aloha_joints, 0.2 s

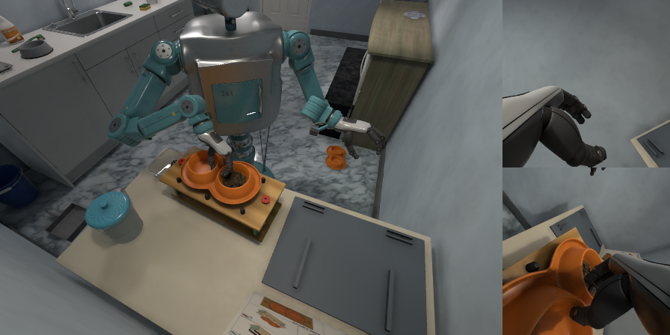R joints 60 39 -57 134 39 -88 18, 449 -113 193, 27 -22 -94, 63 77 0, 28, tips 15 24 124, 21 67 125, 4 68 125. L joints 24 25 -17 129 -39 -98 64, 512 369 240, 53 36 -77, -36 -72 -59, 52, tips 15 -13 124, 21 -80 125, 4 -80 125. Torso joints 279. Base. Camera 965 -73 787, -65 9 -76, 17 98 -3
[0.418, 0.432, -0.297, 2.259, -0.678, -1.705, 1.118, 0.54, 0.015, -0.013, 0.124, 0.021, -0.080, 0.125, 0.004, -0.080, 0.125, 1.051, 0.682, -0.988, 2.334, 0.678, -1.539, 0.311, 0.29, 0.015, 0.024, 0.124, 0.021, 0.067, 0.125, 0.004, 0.068, 0.125, 0.279, 0.000, 0.000, 0.000]

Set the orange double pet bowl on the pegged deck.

[0.418, 0.432, -0.296, 2.259, -0.677, -1.705, 1.118, 0.54, 0.015, -0.014, 0.124, 0.022, -0.080, 0.125, 0.004, -0.080, 0.125, 1.037, 0.685, -1.003, 2.340, 0.640, -1.527, 0.311, 0.14, 0.017, 0.043, 0.119, 0.021, 0.056, 0.122, 0.004, 0.060, 0.122, 0.279, 0.000, 0.000, 0.000]
